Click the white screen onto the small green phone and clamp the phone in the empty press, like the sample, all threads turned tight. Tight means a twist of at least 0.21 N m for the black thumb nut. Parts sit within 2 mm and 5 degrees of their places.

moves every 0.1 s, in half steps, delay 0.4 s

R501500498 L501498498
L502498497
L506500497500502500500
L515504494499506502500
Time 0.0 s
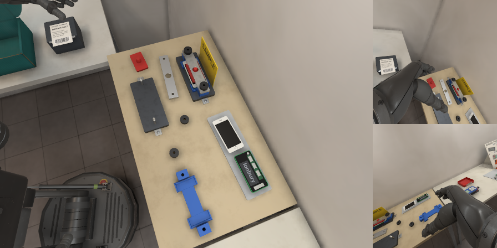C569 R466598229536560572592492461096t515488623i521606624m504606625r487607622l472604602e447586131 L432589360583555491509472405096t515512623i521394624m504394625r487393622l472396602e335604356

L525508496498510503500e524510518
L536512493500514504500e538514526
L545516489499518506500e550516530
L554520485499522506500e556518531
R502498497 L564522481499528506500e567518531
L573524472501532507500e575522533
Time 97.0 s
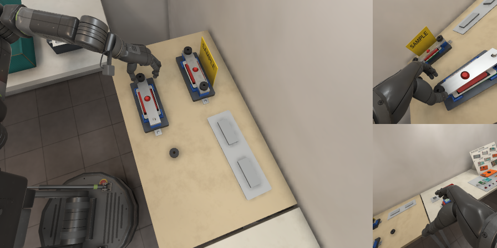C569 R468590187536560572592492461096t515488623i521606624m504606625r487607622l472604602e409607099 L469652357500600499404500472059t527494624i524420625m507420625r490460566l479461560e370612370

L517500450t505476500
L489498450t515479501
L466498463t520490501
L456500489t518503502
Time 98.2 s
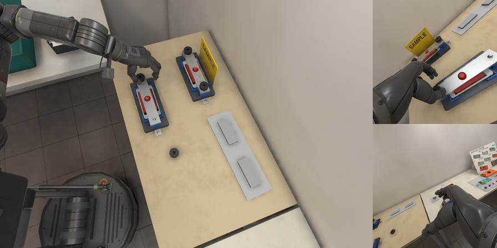C569 R468590187536560572592492461096t515488623i521606624m504606625r487607622l472604602e409607099 L468652353500600499404500472044t527479624i524420625m507420625r490460566l479461560e369611369

Lt498495500
hold
L502500508t500496500
L508500527t500496500
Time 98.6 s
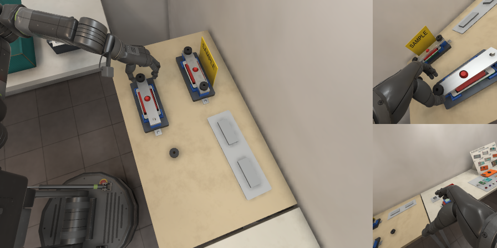C569 R468590187535560572592492461096t515488623i521606624m504606625r487607622l472604602e409607099 L468653354500600499404500472055t517491624i524420625m507420625r490460566l479461560e369611370

L517502535t500495500
L533500532t498493500
L544500511t499490500
L546500487t501488500
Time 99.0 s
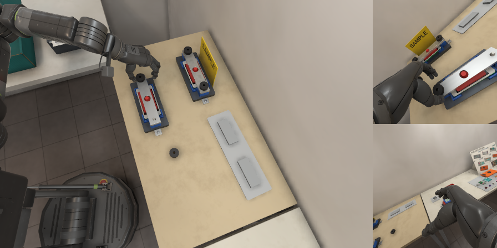C569 R468590187536560572592492461096t515488623i521606624m504606625r487607622l472604602e409607099 L468653355500600499404500472054t516489625i524420625m507420625r490460566l479461560e369611370

L535498467t505487500
L516496451t509487500
L494496449t515488500
L475498454t520490501
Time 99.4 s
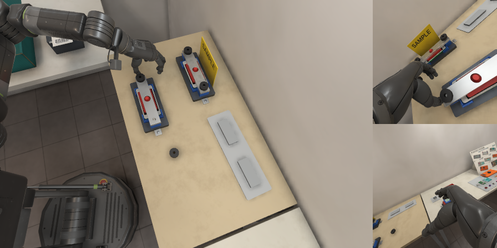C569 R468590187536560572592492461096t515488623i521606624m504606625r487607622l472604602e409607099 L474653359500600500404499472056t507491624i524420625m507420625r490460566l479461560e374613370

L466498467t524495502
L463498484t528502503
L468498491497494501500t522509505i500501500m500502500e468492496
L476498489497486501500t518515505i500505500m500505500e483500497
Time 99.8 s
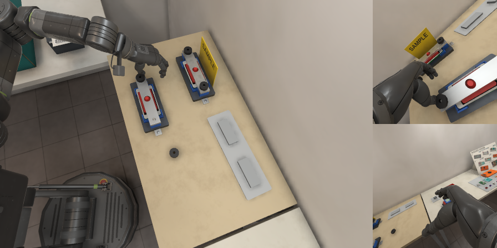C569 R468590188535560572592492461096t515488623i521606624m504606625r487607622l472604602e408607099 L473653355500600501404500473040t495476620i524420625m507420625r490460566l479461560e374613370

L480498482497478501500t517520505
L480500478499470502500t520524505
L479500477499468502500t522528506
L481500473499470502500t525532505
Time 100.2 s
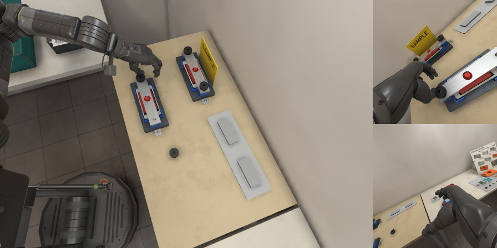C569 R468590187535560572592493461096t515488623i521606624m504606625r487607622l472604602e408607098 L469653356501600500404501471027t502463619i524421626m507421625r490460566l479461560e369611370

L487498482500474500500t527519501
L493500496500480500500t501499500
L496500503500488500500t490490500
L499500502500494500500t487488500
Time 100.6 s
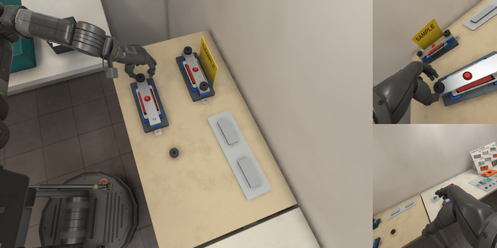C569 R468590187535560572592492461096t515488623i521606624m504606625r487607622l472604602e409607099 L465653354500600499411500455044t515484625i524425626m507425625r490460566l479461560e369611369

L500498500t492492500
Lt497496500
hold
hold
